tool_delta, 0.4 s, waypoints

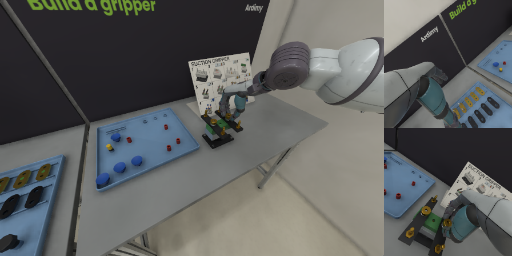R 157 315 438, -3 100 4, -47 -5 88, 18, tips 21 39 152, 34 78 154, 9 77 154. L -618 85 112, 0 100 0, 26 0 -97, 119, tips 21 14 152, 30 -130 154, 6 -130 154. Base. Head -15 42. Camera 442, 0 67 75, 100 0 0

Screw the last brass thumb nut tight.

R502501500499497582485t501513496i498491497m500491497 L500500500500500500500 B500500500 E501500
